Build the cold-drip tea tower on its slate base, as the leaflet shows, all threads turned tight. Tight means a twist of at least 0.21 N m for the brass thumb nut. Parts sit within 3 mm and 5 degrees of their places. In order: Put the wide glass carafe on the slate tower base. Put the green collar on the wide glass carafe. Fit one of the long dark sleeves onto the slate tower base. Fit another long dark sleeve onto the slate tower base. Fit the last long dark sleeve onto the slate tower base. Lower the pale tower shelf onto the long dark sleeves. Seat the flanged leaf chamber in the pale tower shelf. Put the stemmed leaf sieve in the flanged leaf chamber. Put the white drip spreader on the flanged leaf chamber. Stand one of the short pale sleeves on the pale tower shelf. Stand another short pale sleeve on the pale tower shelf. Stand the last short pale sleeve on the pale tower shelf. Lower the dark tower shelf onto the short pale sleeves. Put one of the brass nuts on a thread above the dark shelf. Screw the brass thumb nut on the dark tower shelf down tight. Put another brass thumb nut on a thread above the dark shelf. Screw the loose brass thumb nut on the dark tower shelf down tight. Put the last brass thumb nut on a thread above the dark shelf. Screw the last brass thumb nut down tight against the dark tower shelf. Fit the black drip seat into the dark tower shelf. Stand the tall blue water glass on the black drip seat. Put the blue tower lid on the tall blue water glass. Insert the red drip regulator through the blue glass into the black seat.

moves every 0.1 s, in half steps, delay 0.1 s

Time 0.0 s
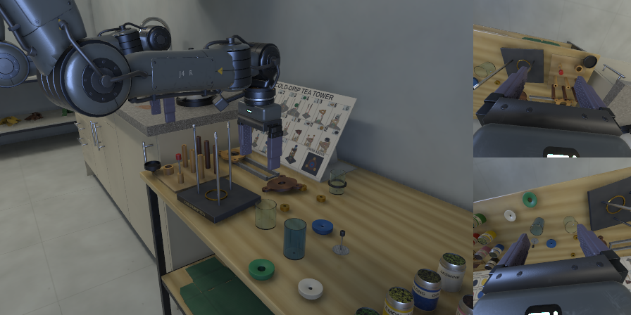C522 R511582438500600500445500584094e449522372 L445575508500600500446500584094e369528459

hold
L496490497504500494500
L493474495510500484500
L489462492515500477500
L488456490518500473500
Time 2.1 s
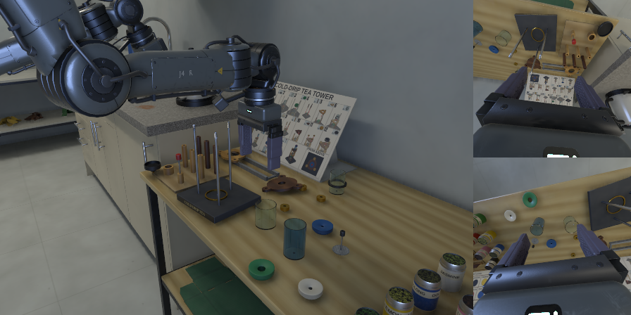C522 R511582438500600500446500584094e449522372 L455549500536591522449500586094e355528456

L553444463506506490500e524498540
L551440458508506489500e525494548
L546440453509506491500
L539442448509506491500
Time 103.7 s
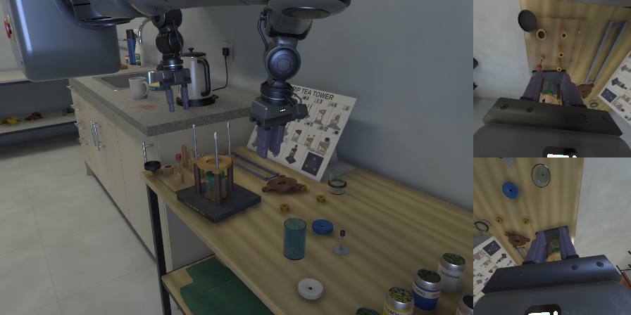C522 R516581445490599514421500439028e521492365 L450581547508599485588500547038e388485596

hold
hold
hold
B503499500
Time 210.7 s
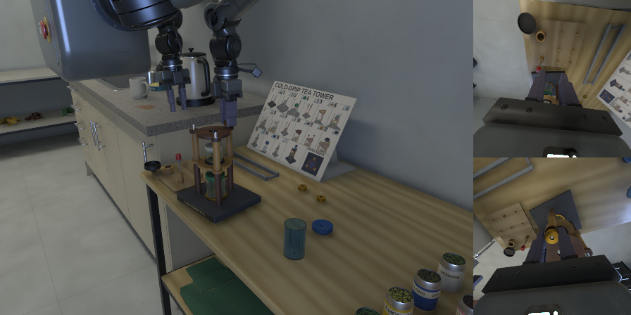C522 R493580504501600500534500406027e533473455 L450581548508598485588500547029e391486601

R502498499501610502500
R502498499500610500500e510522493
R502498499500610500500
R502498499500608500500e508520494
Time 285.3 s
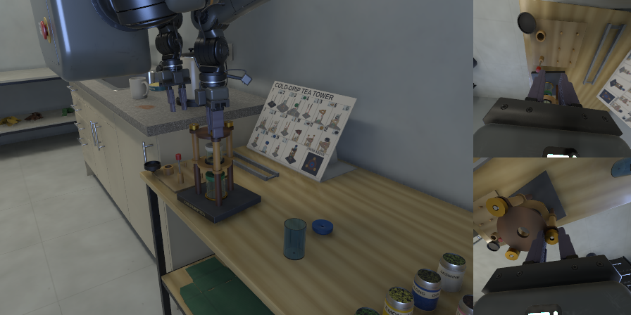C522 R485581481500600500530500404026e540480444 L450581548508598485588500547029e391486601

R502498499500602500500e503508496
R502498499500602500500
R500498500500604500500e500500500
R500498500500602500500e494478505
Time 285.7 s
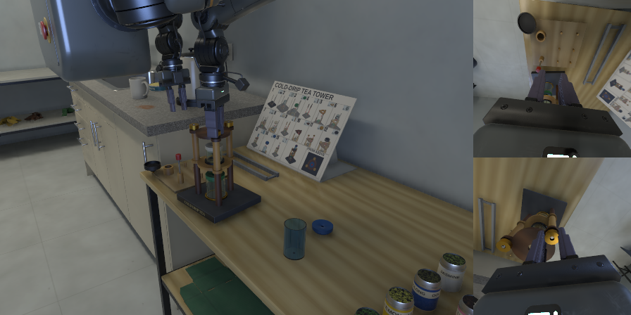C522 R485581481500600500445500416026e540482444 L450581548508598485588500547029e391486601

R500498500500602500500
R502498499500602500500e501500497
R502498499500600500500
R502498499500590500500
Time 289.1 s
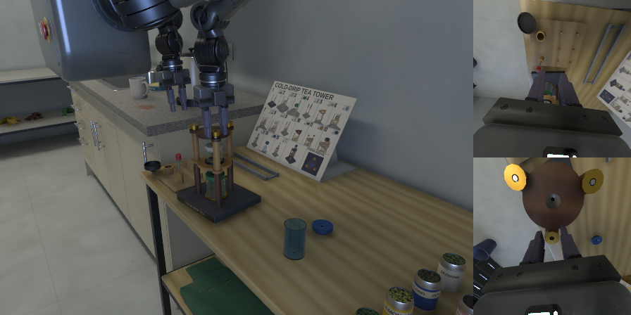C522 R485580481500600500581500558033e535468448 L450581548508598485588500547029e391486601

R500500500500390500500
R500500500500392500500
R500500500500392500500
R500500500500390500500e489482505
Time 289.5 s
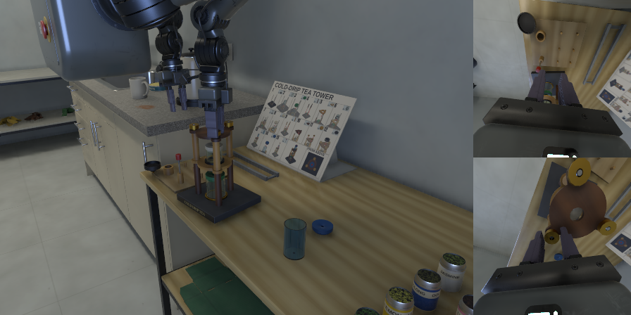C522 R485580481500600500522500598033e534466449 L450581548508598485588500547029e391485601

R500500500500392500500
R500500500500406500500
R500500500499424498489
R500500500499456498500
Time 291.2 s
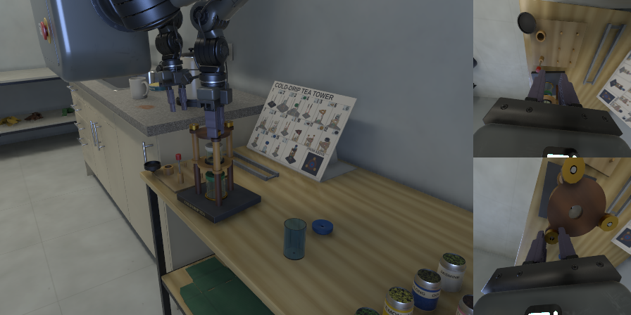C522 R485581481500600500558500581027e534468448 L450581548508598485588500547029e391486601

R500498500502610499500
R500498500502610499500
R500498500500610500500e506510495
R500498500500608500500
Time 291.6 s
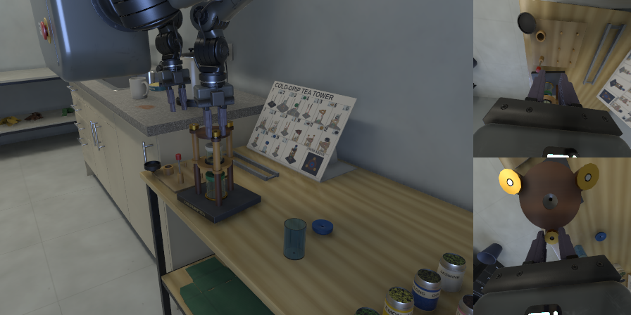C522 R485581481500600500599500511027e536471447 L450581548508598485588500547029e391486601

R500498500500610500500
R501498502500610500500e508510494
R501498502500610500500
R501498502502610499500
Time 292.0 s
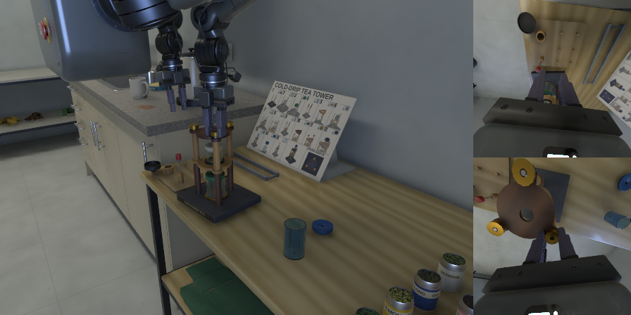C522 R485581481500600500575500434027e537474446 L450581548508598485588500547029e391486601

R500498500502610499500e505510496
R502498499500610500500
R502498499500610500500
R502498499500610500500e505508496
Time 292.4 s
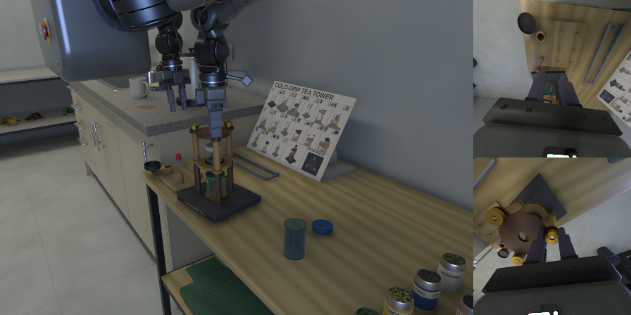C522 R485581481500600500501500400027e539477445 L450581548508598485588500547029e391486601

R502498499500608500500
R502498499500610500500
R502498499500610500500e503510496
R502498499500610500500
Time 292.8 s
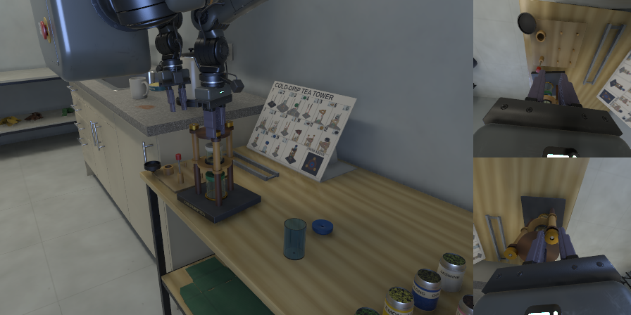C522 R485581481500600500434500425027e539479445 L450581548508598485588500547029e391486601

R502498499500610500500
R502498499500606500500e503508496
R502498499500594500500
R502498499500576500510
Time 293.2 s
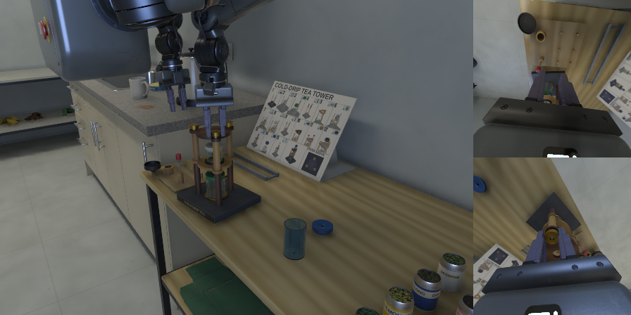C522 R485581481500600500400500504027e540482444 L450581548508598485588500547029e391486601

R500498500500544500507
R500498500500516500500
hold
hold
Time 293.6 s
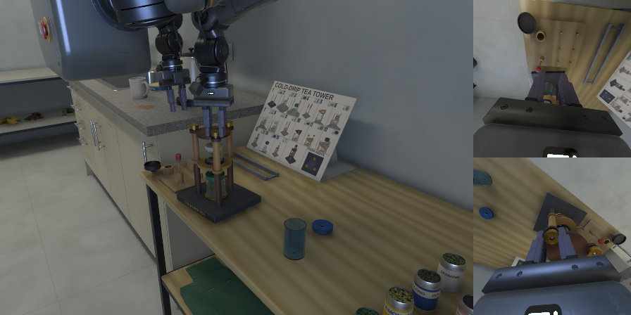C522 R485581481500600500403500524030e540483444 L450581548508598485588500547029e391486601

R500498500500500500500
R500500500
hold
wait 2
R500500500500454500500
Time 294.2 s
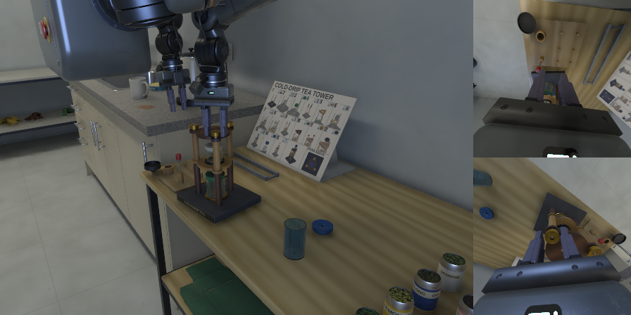C522 R485580481500600500403500524034e540483444 L450581548508598485588500547029e391486601

R500500500500408500500e495484504
R500500500500392500500
R500500500500390500500
R500500500500390500500
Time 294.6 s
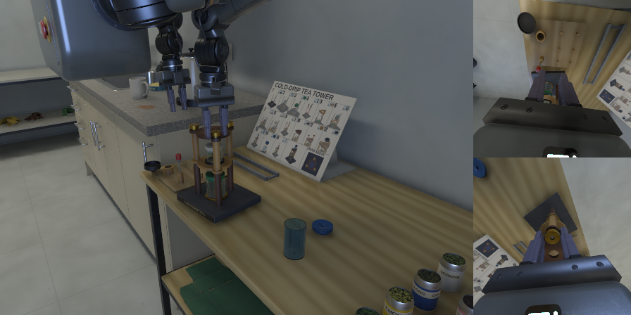C522 R485581481500600500409500460034e540480444 L450581548508598485588500547029e391485601

R500498500500390500500e496484502
R500500500500390500500
R500500500500390500500
R500500500500390500500e494484505
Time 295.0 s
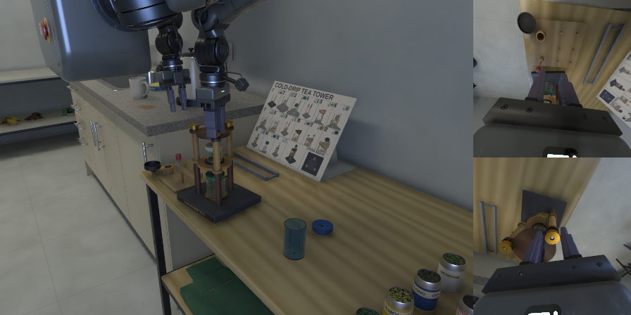C522 R485581481500600500479500402034e539478445 L450581548508598485588500547029e391486601

R500500500500390500500
R500500500500390500500
R500500500500390500500e494484505
R500500500500392500500
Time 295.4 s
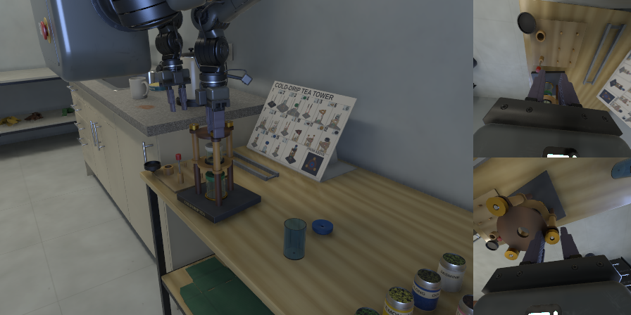C522 R485581481500600500559500419034e538474446 L450581548508598485588500547029e391486601

R500500500500392500500
R500500500500390500500
R500498500500390500500e493482503
R500498500500390500500
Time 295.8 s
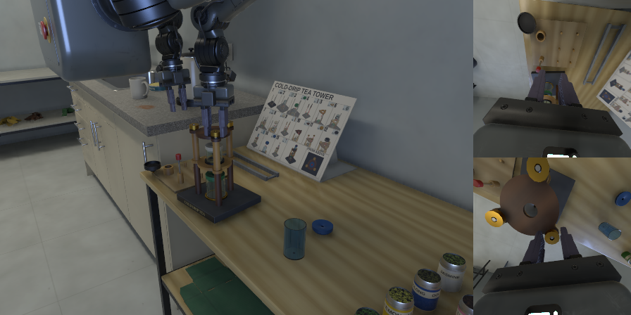C522 R485580481500600500599500489034e536471447 L450581548508598485588500547029e391486601

R500500500500390500500
R500500500500390500500e492484506
R500500500500390500500
R500500500500392500500
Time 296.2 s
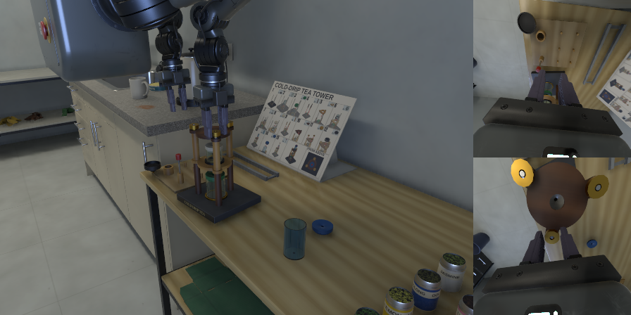C522 R485580481501600500575500567034e535468448 L450581548508598485588500547029e391486601

R500500500500392500500e493486503
R500500500500390500500
R500500500498390501500
R500500500498390501500e491484504
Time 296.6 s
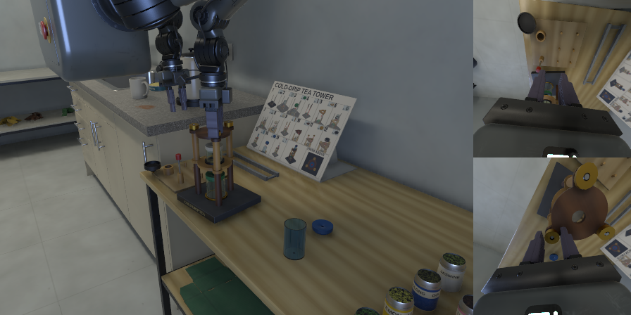C522 R485581481501600500511500599034e534466449 L450581548508598485588500547029e391486601

R500500500500392500500
R500500500500406500500
R500500500500424500489
R502500499500456500500
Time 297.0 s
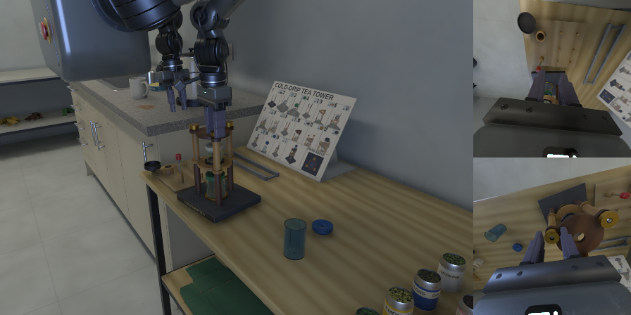C522 R485581481500600500440500580034e532463450 L450581548508598485588500547029e391486601

R500500500500484500500
hold
hold
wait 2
R500500500500546500500e502500499
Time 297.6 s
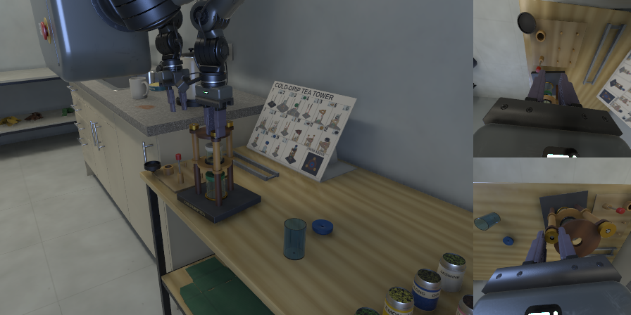C522 R485581481500600500430500572027e532463450 L450581548508598485588500547029e391486601

R500500500500594500500
R500500500500610500500
R500500500500610500500e509514496
R500500500500610500500
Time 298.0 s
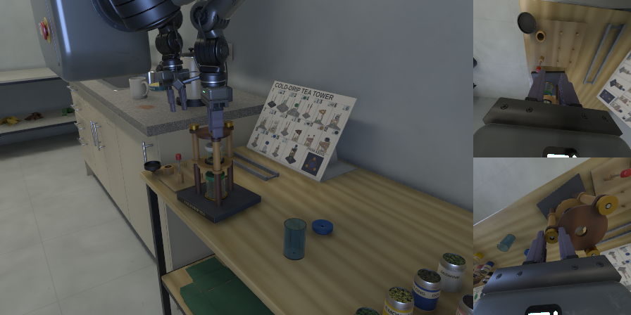C522 R485581481501600500479500598027e533465449 L450581548508598485588500547029e391486601

R500500500500610500500
R500500500500610500500e508510494
R500500500500608500500
R500498500502610499500
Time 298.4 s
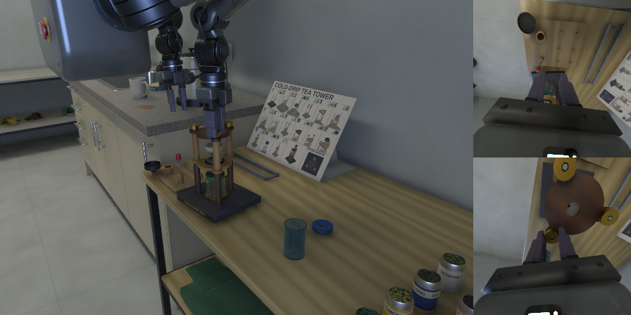C522 R485581481500600500566500575027e535468448 L450581548508598485588500547029e391486601

R500498500502610499500e506512495
R501498502500610500500
R501498502500610500500
R501498502502610499500e506510495
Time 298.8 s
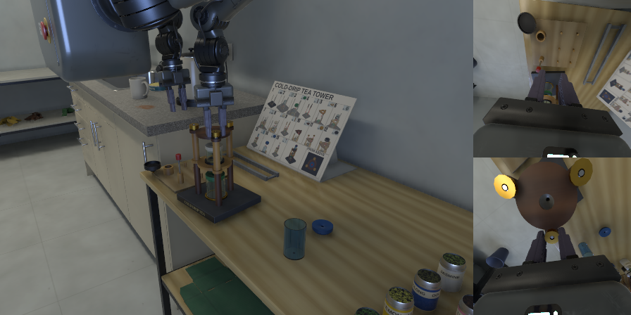C522 R485581480500600499600500501027e537472447 L450581548508598485588500547029e391486601

R501498502502610499500
R501498502500610500500
R501498502500608500500e508510494
R503498501500610500500
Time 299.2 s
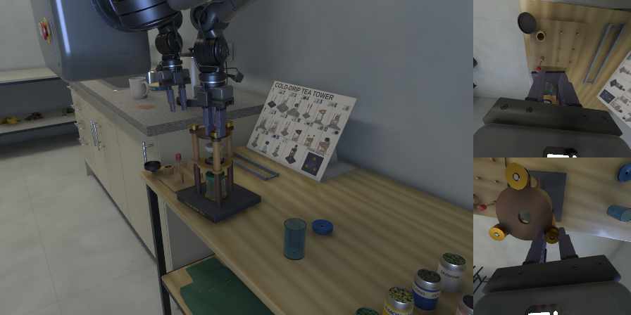C522 R484581481500600500568500426027e538475446 L450581548508598485588500547029e391486601

R503498501500610500500e503508496
R503498501502610499500
R503498501502610499500
R502498499500610500500e503510496
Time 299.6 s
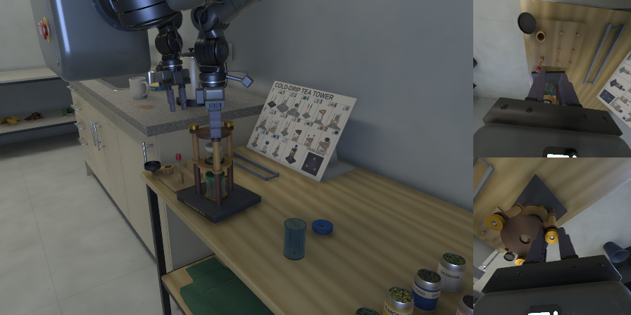C522 R484581481500600500491500400027e539478445 L450581548508598485588500547029e391486601

R502498499500610500500
R502498499500610500500
R502498499500610500500
R502498499500610500500e500506500
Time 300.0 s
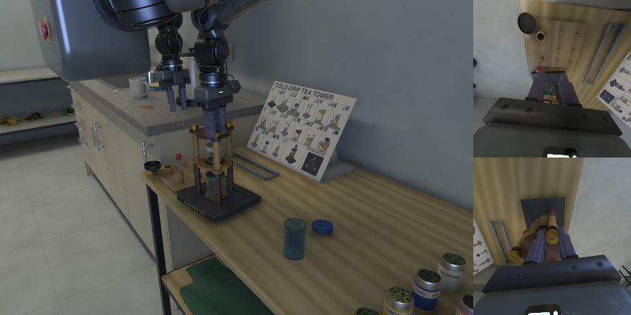C522 R485581481500600500420500440027e540481444 L450581548508598485588500547029e391486601

R502498499500606500500
R502498499500594500500
R502498499500576500510
R502498499500544500507
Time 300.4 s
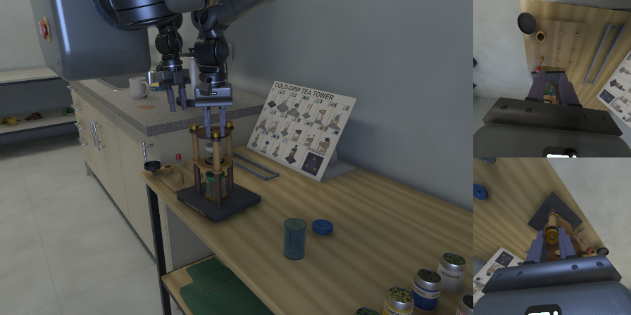C522 R485581481500600500401500511027e540483444 L450581548508598485588500547029e391485601

R502498499500516500500
hold
hold
hold
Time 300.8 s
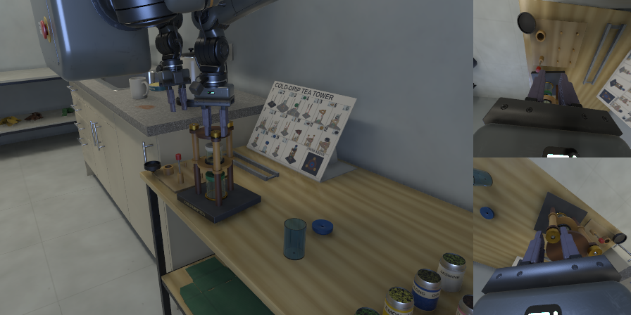C522 R485580481501600500403500524034e541483443 L450581548508598485588500547029e391485601

hold
hold
R498500501498454501500e497490504
R498500501498408501500
R500500500500392500500
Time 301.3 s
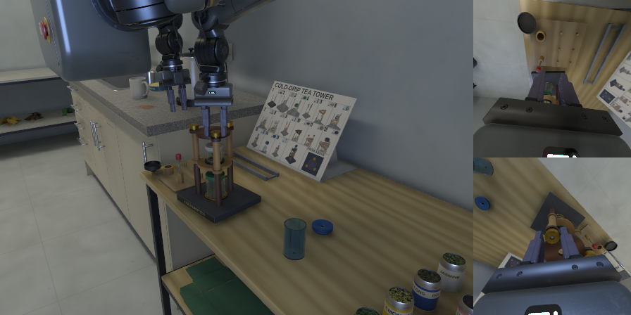C522 R485580481500600500401500490034e540481444 L450581548508598485588500547029e391486601

R500500500500390500500e497484504
R500500500500390500500
R500500500500390500500
R500500500500390500500e498486501
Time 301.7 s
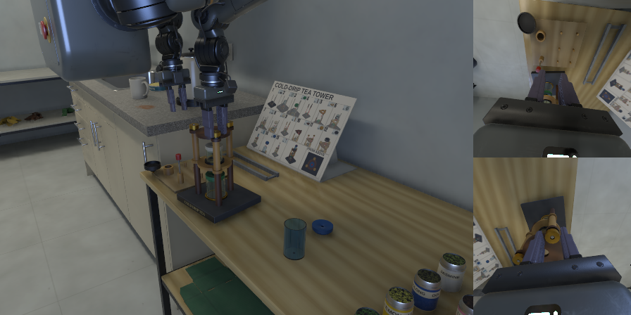C522 R485581481500600500441500419034e539479445 L450581548508598485588500547029e391486601

R500500500500390500500
R500500500500390500500
R500500500500392500500e494484505
R500500500500390500500
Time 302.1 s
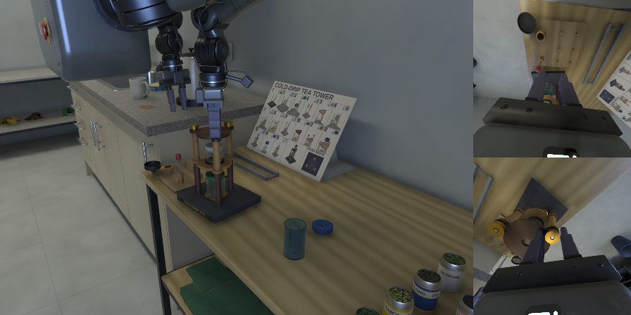C522 R485581481500600500520500402034e538476446 L450581548508598485588500547029e391486601

R500500500500390500500
R500500500500390500500e496484502
R502498499500390500500
R500498500500392500500
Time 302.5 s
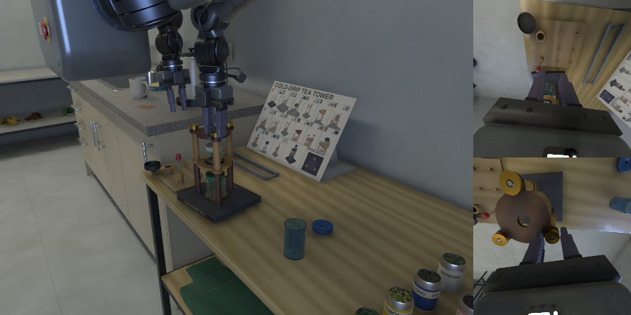C522 R485580481500600500587500450034e537473446 L450581548508598485588500547029e391486601

R500500500500392500500e494486505
R500500500500390500500
R500500500500390500500
R500500500500390500500e493484503
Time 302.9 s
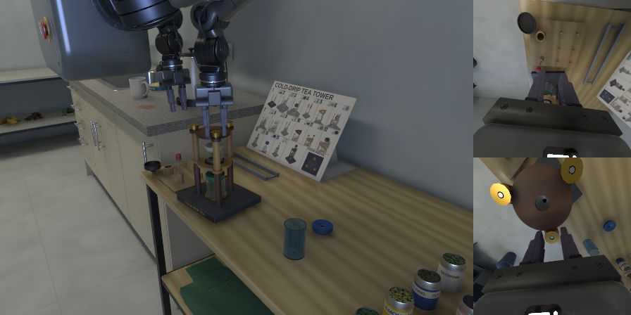C522 R485580481500600500595500530034e536470447 L450581548508598485588500547029e391486601

R500500500500390500500
R500500500500390500500
R500500500500392500500e493484503
R500500500500392500500
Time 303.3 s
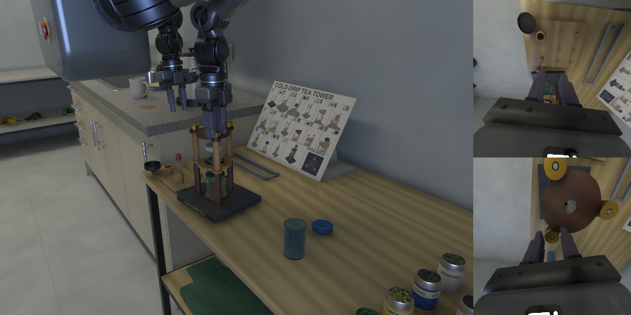C522 R485580481500600500542500591034e534467448 L450581548508598485588500547029e391486601

R500500500500390500500
R500500500498390501500
R500500500500392500500e488482508
R500500500500406500500
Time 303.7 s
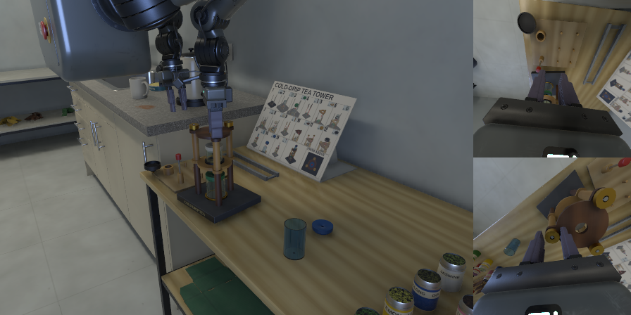C522 R485580481500600500461500592034e532464449 L450581548508598485588500547029e391486601

R500500500500424500489
R500500500500456500500
R500500500500484500500
hold
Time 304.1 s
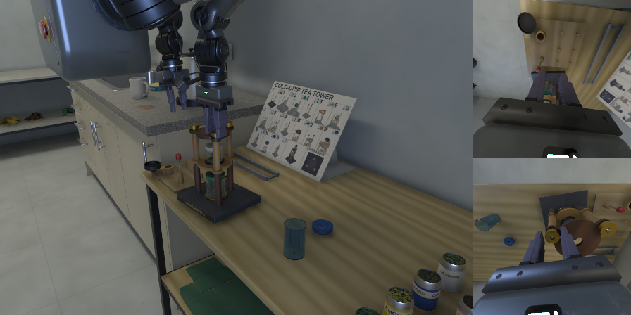C522 R485581481500600500430500572034e531462450 L450581548508598485588500547029e391485601

hold
hold
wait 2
R500500500500546500500
R500500500500594500500
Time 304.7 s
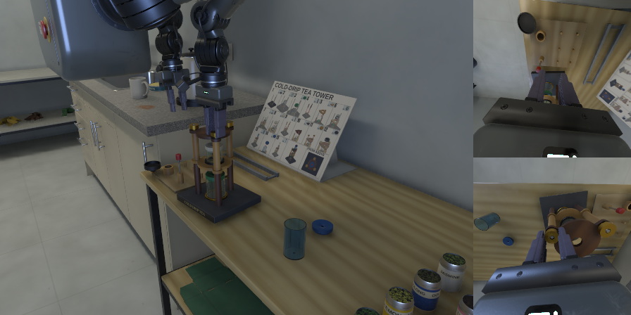C522 R485581481500600500434500575027e532463450 L450581548508598485588500547029e391485601

R500500500500608500500e505512497
R500500500500608500500
R500500500500610500500
R500498500500610500500
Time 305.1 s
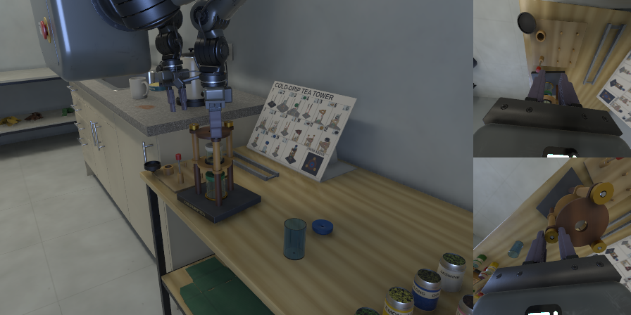C522 R485581481500600500499500600027e533465449 L450581548508598485588500547029e391486601

R500498500500610500500e506510495
R500498500500610500500
R500498500500610500500
R500498500500610500500e506510495
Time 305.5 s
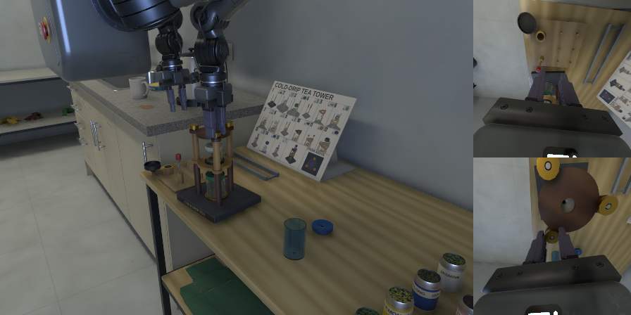C522 R485581481501600500580500560027e535470448 L450581548508598485588500547029e391486601

R501498502500610500500
R501498502502610499500
R501498502502610499500e506510495
R501498502500610500500
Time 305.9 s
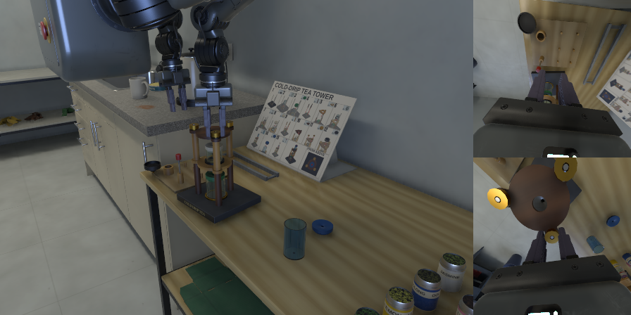C522 R485581481500600500598500480027e537472447 L450581548508598485588500547029e391486601

R501498502500610500500
R501498502502610499500e506510495
R503498501502610499500
R503498501500610500500
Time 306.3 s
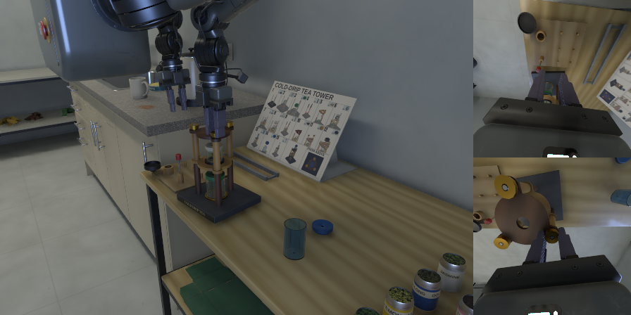C522 R484581481500600500551500414027e538475446 L450581548508598485588500547029e391486601

R503498501500610500500e505510496
R503498501500610500500
R502498499500610500500
R502498499500610500500e503508496
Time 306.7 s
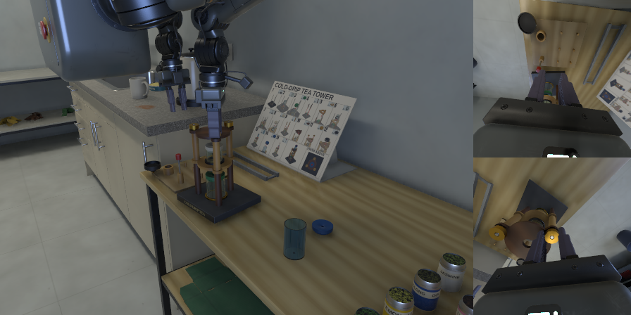C522 R484581481500600500470500405027e539479444 L450581548508598485588500547029e391486601

R502498499500610500500
R502498499500608500500
R502498499500610500500e501508497
R502498499500608500500
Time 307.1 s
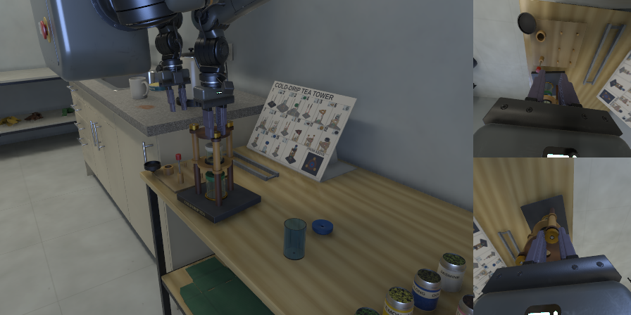C522 R485581481500600500409500458027e540481444 L450581548508598485588500547029e391486601

R502498499500594500500
R502498499500576500510
R502498499500544500507
R500498500500516500500
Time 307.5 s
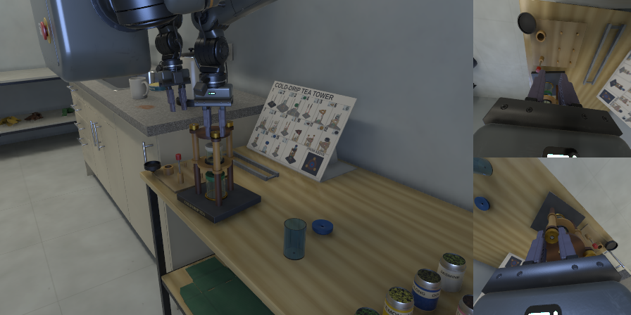C522 R485581481500600500402500521027e541483443 L450581548508598485588500547029e391486601

R500498500
hold
hold
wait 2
R500500500500454500500e495490504
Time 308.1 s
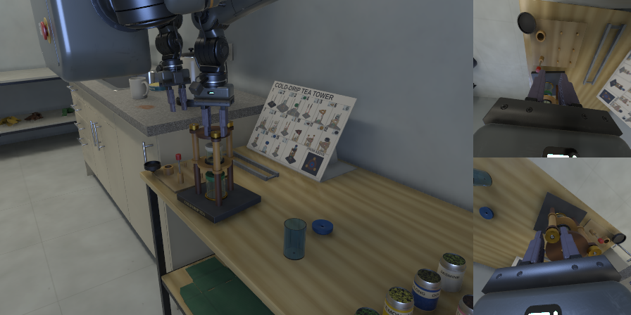C522 R485580481500600500403500524034e541483443 L450581548508598485588500547029e391486601

R500500500500408500500
R500500500499392498500
R500500500500390500500e492486506
R500500500498390501500
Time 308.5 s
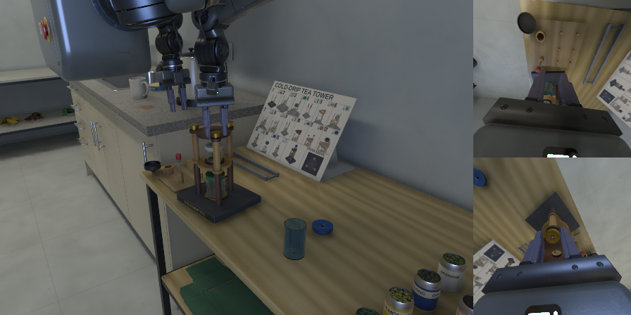C522 R485580481501600500409501460034e540480444 L450581548508598485588500547029e391486601

R502500499500390500500
R500500500500390500500
R500500500500390500500e494484505
R500500500500392500500
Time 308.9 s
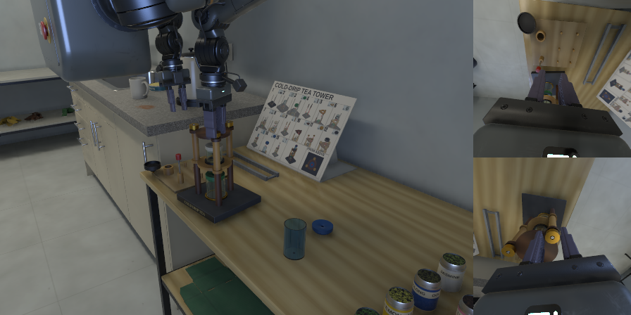C522 R485581481500600500469500405034e539477445 L450581548508598485588500547029e391486601

R500500500500390500500
R499500498500390500500
R500500500500390500500e494482505
R500500500500390500500
